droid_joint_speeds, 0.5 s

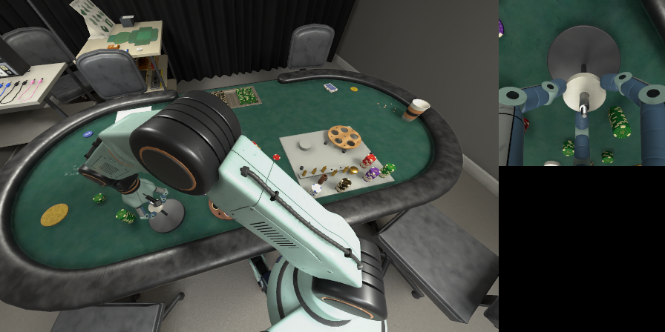R joints -44 39 83 -9 53 -48, 400 395 884, 0 -1 -100, -12 99 -1, 44, tips 0 -28 146, 31 14 146, -24 14 147. Torso joints 241. Base. Camera 39 179 1477, 51 -25 -83, -44 -90 0

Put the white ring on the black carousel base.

[0.02, 0.17, 0.03, -0.02, -0.20, 0.02, 0.80, 0.000, 0.000, 0.000, -0.002, 0.000, 0.000, 0.001, -0.001, -0.002, 0.000, 0.000, 0.000, 0.000]
